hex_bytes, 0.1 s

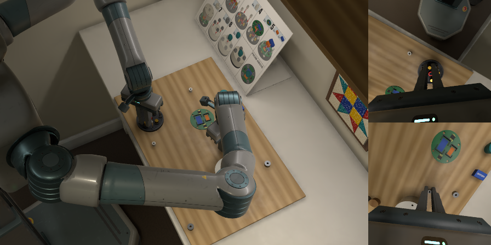R 96 1506 813, 0 100 0, 73 1 68, 12. L -169 1491 904, 0 100 0, -90 0 44, 12. Base. Camera 1534, -2 86 52, 100 2 0

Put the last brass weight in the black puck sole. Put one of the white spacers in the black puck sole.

800800800800800800ED28027F8813800800800EB6800800800
